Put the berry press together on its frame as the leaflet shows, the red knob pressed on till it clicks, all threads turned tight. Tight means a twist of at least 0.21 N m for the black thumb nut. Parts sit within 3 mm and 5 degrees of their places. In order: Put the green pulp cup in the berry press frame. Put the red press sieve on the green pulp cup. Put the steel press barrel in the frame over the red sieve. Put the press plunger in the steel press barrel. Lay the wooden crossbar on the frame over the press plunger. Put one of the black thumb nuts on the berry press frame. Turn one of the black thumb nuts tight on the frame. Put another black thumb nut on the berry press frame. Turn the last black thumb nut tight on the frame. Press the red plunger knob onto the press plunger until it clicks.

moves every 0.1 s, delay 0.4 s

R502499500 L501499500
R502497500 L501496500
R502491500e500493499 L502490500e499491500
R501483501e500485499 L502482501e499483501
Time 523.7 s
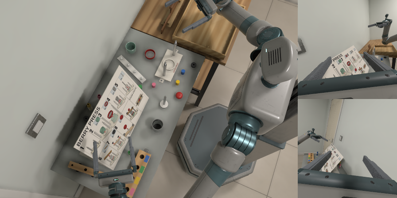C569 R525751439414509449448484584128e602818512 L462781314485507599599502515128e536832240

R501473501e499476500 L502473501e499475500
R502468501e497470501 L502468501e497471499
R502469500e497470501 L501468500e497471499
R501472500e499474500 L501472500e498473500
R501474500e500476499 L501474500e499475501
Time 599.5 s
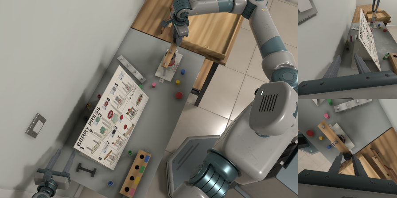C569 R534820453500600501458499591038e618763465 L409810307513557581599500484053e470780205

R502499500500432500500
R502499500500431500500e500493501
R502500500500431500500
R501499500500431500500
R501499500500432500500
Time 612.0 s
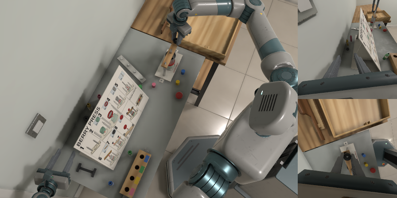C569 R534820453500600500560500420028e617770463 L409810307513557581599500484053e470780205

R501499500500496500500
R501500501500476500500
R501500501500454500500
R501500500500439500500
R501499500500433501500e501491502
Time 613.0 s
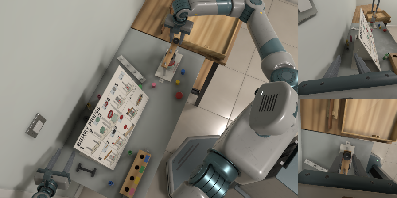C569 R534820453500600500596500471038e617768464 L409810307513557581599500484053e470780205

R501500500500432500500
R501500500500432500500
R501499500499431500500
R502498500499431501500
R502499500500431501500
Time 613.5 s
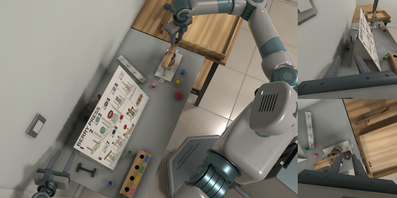C569 R534820453500600500573500568038e618765464 L409810307513557581599500484053e470780205

R502500500500432501500
R501500500500431500500
R501499500500431500500e498493501
R501499500500431500500
R502499500500432500500
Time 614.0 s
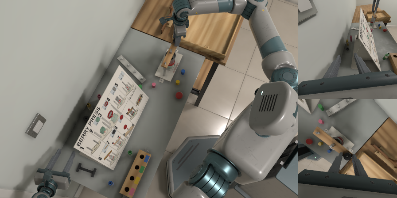C569 R534820453500600500478500598038e618764465 L409810307513557581599500484053e470780205

R502499500500432500500
R502499500500432500500
R501499500500431500500
R501499500500431500500
R501499500500431500500
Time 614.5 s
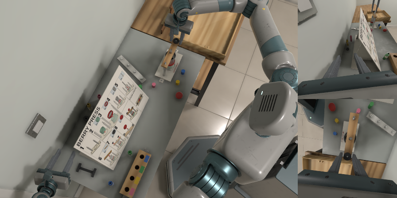C569 R534820453500600500405500530038e618761465 L409810307513557581599500484053e470780205

R501499500500432500500
R501499500500435500500
R502500500500454500500
hold
hold
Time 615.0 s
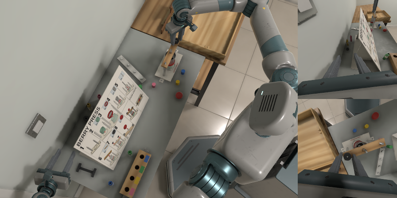C569 R534820453500600500426500433038e618760465 L409810307513557581599500484053e470780205

hold
R501499500
R501499500500500501461
hold
hold
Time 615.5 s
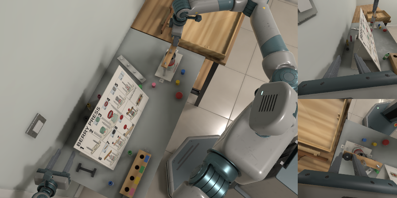C569 R534820453500600500478500402038e618759465 L409810307513557581599500484053e470780205

hold
R501499500500504500500e498497500
R501499500500523500500
R501499500500545500500
R501499500500561500500
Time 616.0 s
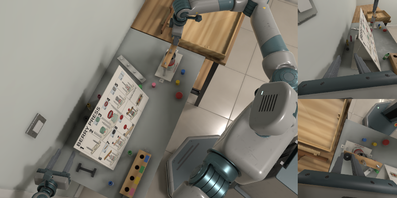C569 R534820453500600500478500402028e619759465 L409810307513557581599500484053e470780205

R501499500500567500500
R501499500500569500500
R502499500500569500500
R502499500500569500500
R502499500500569500500e499501500
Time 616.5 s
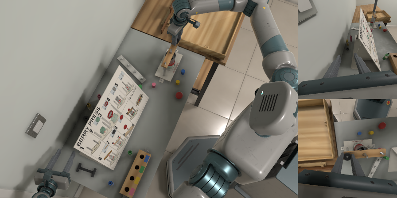C569 R534820453500600500432500427028e618759465 L409810307513557581599500484053e470780205

R502499500499569500500
R502499500499568500500
R502499500499568500500
R502499500500569500500
R502499500500569500500
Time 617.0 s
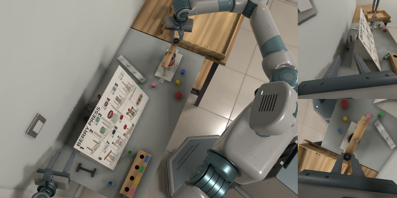C569 R534820453500600500403500523028e618761465 L409810307513557581599500484053e470780205

R502499500499569500500
R502499500499569500500
R502499500499569500500
R502499500499569500500
R502499500499568500500
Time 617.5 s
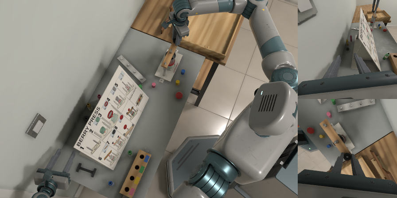C569 R534820453499600500470500595028e618763465 L409810307513557581599500484053e470780205

R502499500499568500500e498503499
R502499500499569500500
R502499499500569500500
R502499499500569500500
R502499499500568500500
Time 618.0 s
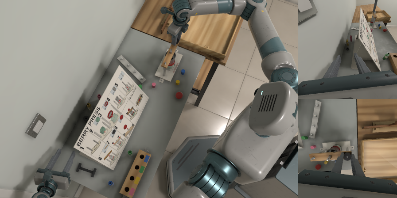C569 R534820453500600500567500574028e618766464 L409810307513557581599500484053e470780205

R502499499500568500500
R502499499500569501500
R502499499500565501500
R502499499500546500500
hold
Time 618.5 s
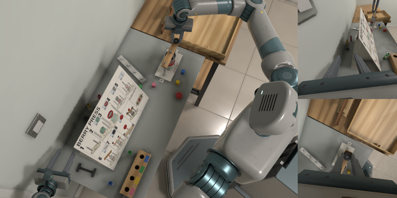C569 R534820453500600500598500479028e618767464 L409810307513557581599500484053e470780205

R501499500500507500500
hold
hold
R501499500500500500510
hold
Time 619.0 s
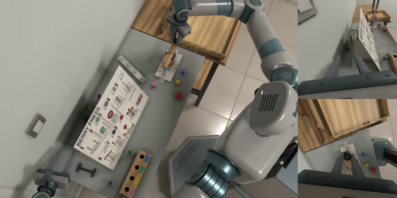C569 R534820453500600500560500420028e617770463 L409810307513557581599500484053e470780205

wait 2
R502500500500496501500
R502500500500477501500
R502500500500455501500
R501499500501439500500e499491502
R501499500501433500500
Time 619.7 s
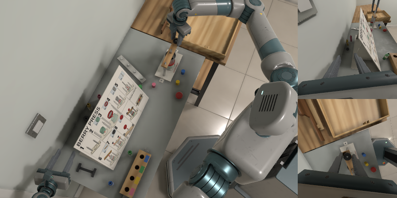C569 R534820453500600500560500420038e617770463 L409810307513557581599500484053e470780205

R501498500500432500500
R502499500500431500500
R502499501500431500500
R502499500500431501500
R501499500500432501500
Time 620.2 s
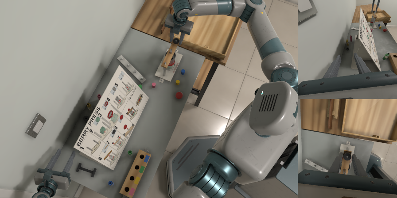C569 R534820453500600500596500471038e618768464 L409810307513557581599500484053e470780205

R501500500500432500500
R501500500500431500500
R501499500500431500500
R502499500500431501500
R502499500500432501500
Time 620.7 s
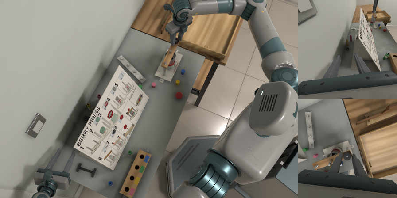C569 R534820453499600500573500568038e618766464 L409810307513557581599500484053e470780205

R502499500500432500500e499493501
R501499500500431500500
R501499500500431500500
R501500500500431500500
R502499500500432500500
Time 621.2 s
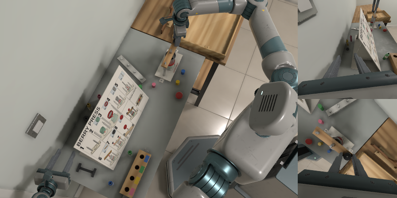C569 R534820453499600500478500598038e619764465 L409810307513557581599500484053e470780205

R502499500500432500500
R502499500500432500500
R501500500500431500500
R501499500500431500500
R501499500500431500500
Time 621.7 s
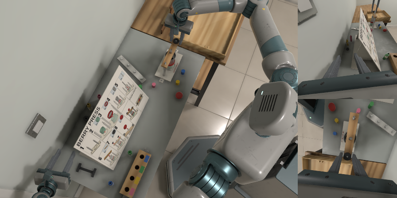C569 R534820453500600500405500530038e618761465 L409810307513557581599500484053e470780205

R501499500500431501500e500493501
R501499500500435501500
R502499500500455500500
R502499500500477500500
hold
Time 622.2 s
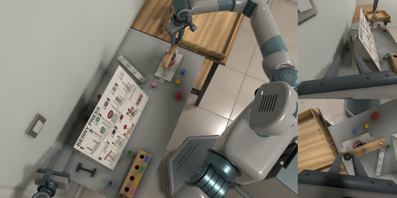C569 R534820453500600500426500433038e618760465 L409810307513557581599500484053e470780205

hold
hold
R501499500500500500462
hold
hold
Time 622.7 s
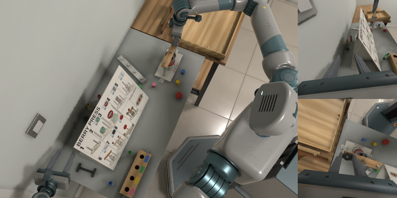C569 R534820453500600500478500402038e619758465 L409810307513557581599500484053e470780205

hold
R501499500500504500500
R501499500500523500500
R501500500500545500500
R501500500500561500500
R502500500500567500500
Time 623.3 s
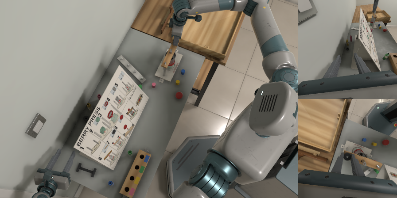C569 R534820453500600500478500402028e619758465 L409810307513557581599500484053e470780205

R502500500500569500500
R502500501500569500500
R502500501500569500500
R502500501500569500500
R502500501500569500500
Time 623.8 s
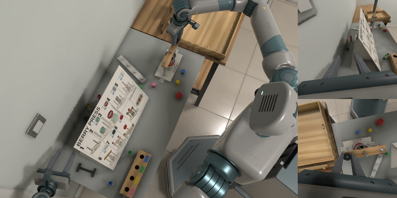C569 R534820453500600500425499434028e619760465 L409810307513557581599500484053e470780205

R502500501500569500500e496502499
R502500501500569500500
R502500500500568500500
R502500500500568500500
R502500500499569500500
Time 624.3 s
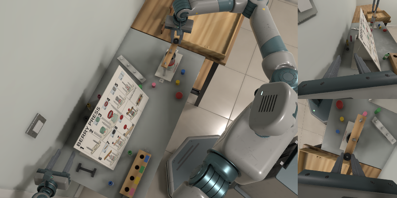C569 R534820453499600500405499533028e619762465 L409810307513557581599500484053e470780205

R502500500499569500500
R502500500499569500500
R502500500499569500500
R502500500499569500500
R502499500499569500500e498504499
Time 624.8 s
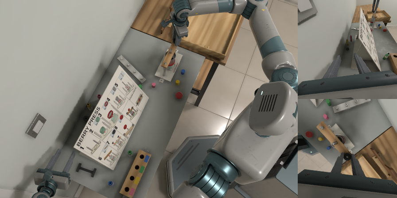C569 R534820453499600500480499598028e618763465 L409810307513557581599500484053e470780205

R502499500500569500500
R502499500500569500500
R502499500500570500500
R502499501500570500500
R502499501500571500500
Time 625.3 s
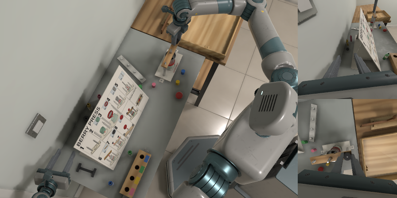C569 R534820453500600500575500567028e618766464 L409810307513557581599500484053e470780205

R502500501500571500500e497504499
R502500500500567500500
R502500500500551500500
R501500499500531500500
R501499500500516500500
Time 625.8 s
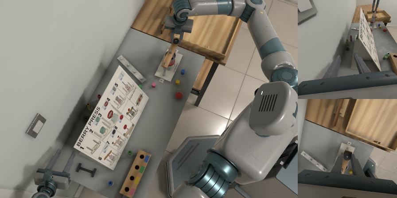C569 R534820453500600500595500470029e618769464 L409810307513557581599500484053e470780205

hold
hold
hold
R502499500500501500513 L502503506
R502498500 L501509512501500500500
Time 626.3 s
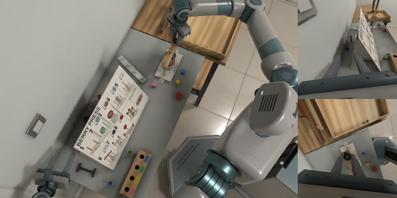C569 R534820453500600500556501417029e617770463 L409810307513557581599500484053e470780205

R501490500 L502517521504501499500
R502480501500498500500e499484503 L502523527506502499500
R508472506500492500500e505475505 L503528534508502499500
R516471513500483500500e515473506 L504531537510503499500
R525477520500468500500 L506533539511503498500
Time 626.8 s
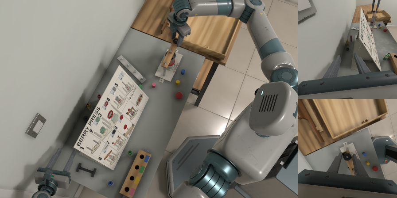C569 R534820453500600500555500416041e617770463 L409811309513557581599500484053e470782206

R529484525500453500500e530477505 L508534539511503498500
R532491527500444500500e534479504 L509534540511503498500
R532495527500442500500 L510534538510503498500
R529498525502451500500 L510533537510502498500
R527500524505463499500 L510531534508502499500
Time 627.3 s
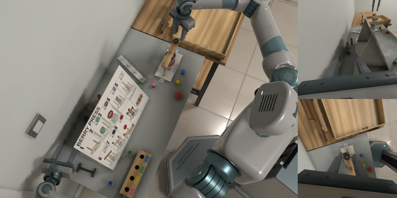C569 R538810457500600501569501428041e622761465 L410824323518546587598500480053e470797218

R525501524509476499500 L510529530506501499500
R525502525513484500500 L508525525
R528502529516487502500 L506519519501500500500
R531503532518488503500 L504514513
R533503534519488503500 L503507508
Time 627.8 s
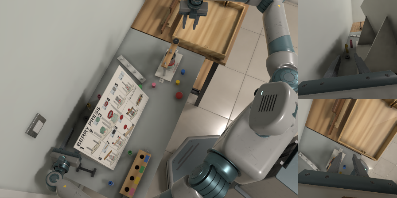C569 R551808468499600503600501496041e636755466 L414839340524531592597500475053e472813234

R532504534520488504500 L502503503
R531505535520487505500
R530505534520487506500
R529505533519488506500
R528505531517488507500
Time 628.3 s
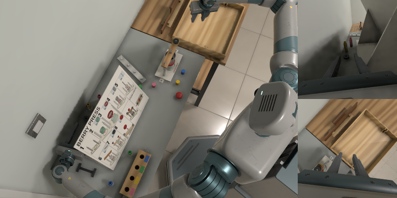C569 R563810481494597525598501518041e652755464 L416847348525529593597500474053e473818242

R526507529515490506500
R524507526512491506500
R519508520509494504500
R514508515
R507506508
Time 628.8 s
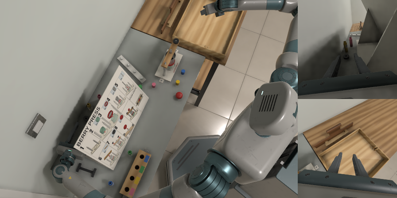C569 R576813496480585550593500537041e675754456 L417848348524529593597500474053e473818243

R503503503
hold
hold
hold
hold
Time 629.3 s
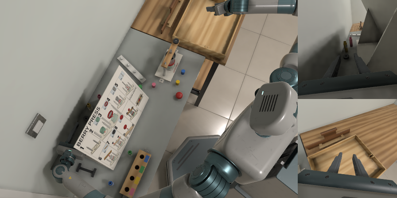C569 R584816505471577557590500545041e686752450 L417848348524529592597500475053e473818243

hold
R500498499 L500500498
hold
hold
L500499499
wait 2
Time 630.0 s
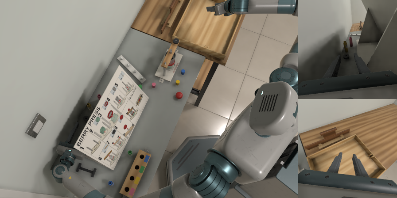C569 R584817505471577557590500544041e686752450 L416848348524529592597500474053e473818243

L501501503
L502503506
L504505511
L504507514
L505508516
L505508517
L505507515
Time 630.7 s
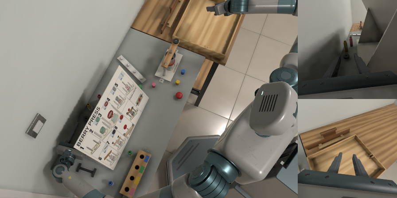C569 R584816505471577557590500544041e686752450 L416848349524529592597500474053e473818244

L504506513
L503505509
L502503507
hold
L501500501
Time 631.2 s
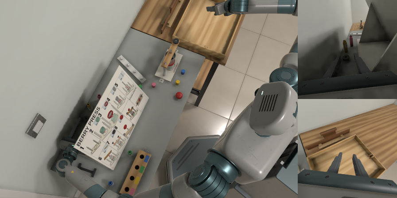C569 R584816505471577557590500544041e686752450 L418852356525529592597500474053e473820249

hold
hold
L501499500500500500460
L501499500500500500460
L501499500500500500460
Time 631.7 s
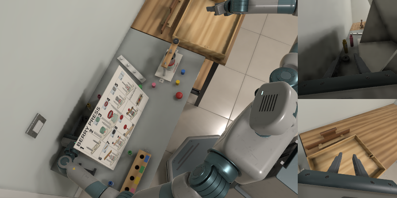C569 R584816505471577557590500544041e686752450 L419854359524529592597500474053e473821251

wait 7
L499493491
L496486482
L493476471
L491470463
L490464456
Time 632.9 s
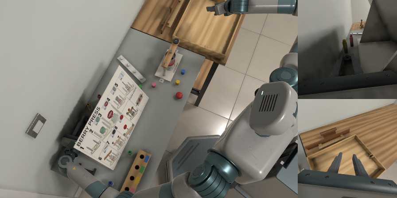C569 R584816505471577557590500544041e686752450 L419854359524529592597500475029e473821251

L489461451
L488459448
L488458448
L488457448
L489457448501502500500
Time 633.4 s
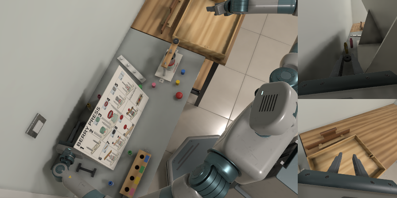C569 R584816505471577557590500544041e686752450 L416844347524530592597500475029e472816241

L489457448500504500500
L491458448500505500500
L497457448500505500500
L506457450500505500500
R501499499 L520458455500505500500e509476469
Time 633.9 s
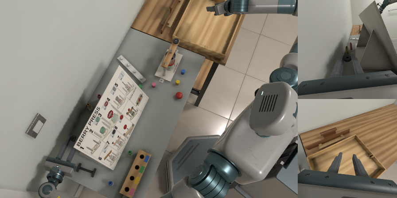C569 R584816505471577557590500544041e686752450 L410826325524529592597500475029e470805225

L534460463500506500500
L549465477501506500500
L558470491501506500500
L563477507501506499500
L564482519501506499500
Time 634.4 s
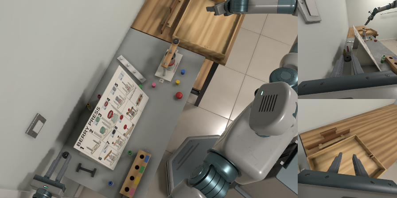C569 R584816505471577557590500544041e686752450 L410808303530530591595500468029e470792213

L562488528501506499500
L559492534501506500500
L556495539501506500500
L554497543501506500500
L551499546501505499500
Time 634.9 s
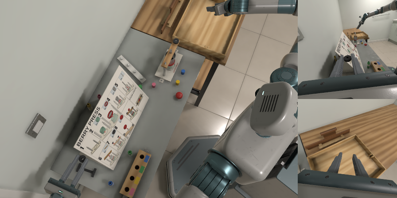C569 R584816505471577557590500544041e686752450 L433796299537530588592500461029e480787198

L549501548501505499500
L547502550500505500500
L545503551500505500500
L543504553501504500500
L542505554501504500500
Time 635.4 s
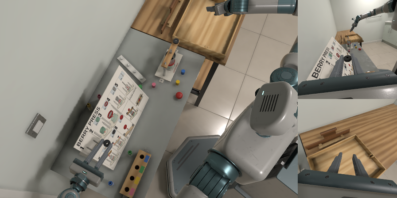C569 R584816505471577557590500544041e686752450 L457794316545530584588500453029e483791198

L540505555501504500500
L539505556
L537506557
L536506558501501501500
L535507558
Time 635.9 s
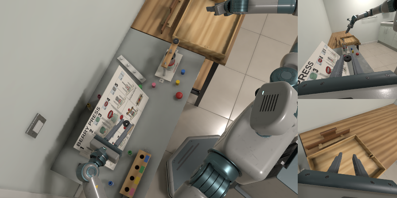C569 R584816505471577557590500544041e686752450 L477796338552529580584499446029e476797209

L533507559
L532508559500499500500
L531508560
L531509560
L530510561
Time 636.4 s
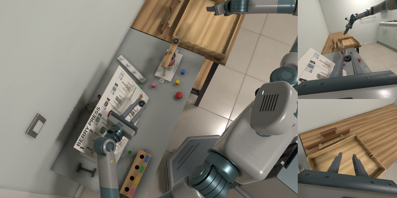C569 R584816505471577557590500544041e686752450 L493799363554529579582500443029e470809231

L529510561
L527511561
L526511559
L524511556
L521510550
